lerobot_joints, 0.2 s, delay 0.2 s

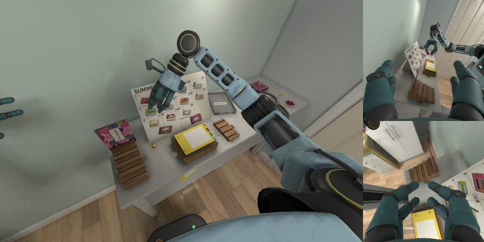R joints 66 30 -44 88 99 -97 64, 490 -59 273, -14 61 -78, 96 -9 -25, 16, tips 19 -16 131, 19 16 131, -19 16 131, -19 -16 131. L joints 27 46 15 90 -57 96 -128, 474 303 363, 22 -97 -15, -93 -25 26, 112, tips 19 66 131, 19 -66 131, -19 -66 131, -19 66 131. Torso joints 693. Base. Head -20 49. Camera 127 -26 591, 62 -23 -75, -34 -94 0
{"right_j1.pos": 66.4, "right_j2.pos": 30.4, "right_j3.pos": -43.9, "right_j4.pos": 88.2, "right_j5.pos": 98.6, "right_j6.pos": -97.2, "right_j7.pos": 64.2, "right_grip.pos": 14, "right_thumb_x.pos": 18.6, "right_thumb_y.pos": -16.1, "right_thumb_z.pos": 131.5, "right_index_x.pos": 18.6, "right_index_y.pos": 16.1, "right_index_z.pos": 131.1, "right_middle_x.pos": -18.6, "right_middle_y.pos": 16.0, "right_middle_z.pos": 131.0, "right_ring_x.pos": -18.6, "right_ring_y.pos": -15.8, "right_ring_z.pos": 131.3, "left_j1.pos": 27.4, "left_j2.pos": 46.1, "left_j3.pos": 15.1, "left_j4.pos": 89.7, "left_j5.pos": -57.4, "left_j6.pos": 95.8, "left_j7.pos": -127.9, "left_grip.pos": 100, "left_thumb_x.pos": 18.6, "left_thumb_y.pos": 66.1, "left_thumb_z.pos": 131.0, "left_index_x.pos": 18.6, "left_index_y.pos": -66.1, "left_index_z.pos": 131.0, "left_middle_x.pos": -18.6, "left_middle_y.pos": -66.1, "left_middle_z.pos": 131.0, "left_ring_x.pos": -18.6, "left_ring_y.pos": 66.2, "left_ring_z.pos": 131.0, "t1.pos": 693.3, "forward.pos": 0.0, "left.pos": 0.0, "turn_left.pos": 0.0, "pan.pos": -20.1, "tilt.pos": 48.7}

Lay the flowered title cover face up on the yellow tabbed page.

{"right_j1.pos": 75.5, "right_j2.pos": 11.7, "right_j3.pos": -52.6, "right_j4.pos": 75.5, "right_j5.pos": 87.6, "right_j6.pos": -93.0, "right_j7.pos": 53.3, "right_grip.pos": 14, "right_thumb_x.pos": 18.6, "right_thumb_y.pos": -16.1, "right_thumb_z.pos": 131.4, "right_index_x.pos": 18.6, "right_index_y.pos": 16.1, "right_index_z.pos": 131.1, "right_middle_x.pos": -18.6, "right_middle_y.pos": 16.1, "right_middle_z.pos": 131.0, "right_ring_x.pos": -18.6, "right_ring_y.pos": -15.9, "right_ring_z.pos": 131.2, "left_j1.pos": 27.3, "left_j2.pos": 46.1, "left_j3.pos": 15.2, "left_j4.pos": 89.8, "left_j5.pos": -57.4, "left_j6.pos": 95.8, "left_j7.pos": -128.0, "left_grip.pos": 100, "left_thumb_x.pos": 18.6, "left_thumb_y.pos": 66.1, "left_thumb_z.pos": 131.0, "left_index_x.pos": 18.6, "left_index_y.pos": -66.2, "left_index_z.pos": 131.0, "left_middle_x.pos": -18.6, "left_middle_y.pos": -66.2, "left_middle_z.pos": 131.0, "left_ring_x.pos": -18.6, "left_ring_y.pos": 66.2, "left_ring_z.pos": 131.0, "t1.pos": 693.5, "forward.pos": 0.0, "left.pos": 0.0, "turn_left.pos": 0.0, "pan.pos": -20.0, "tilt.pos": 48.7}
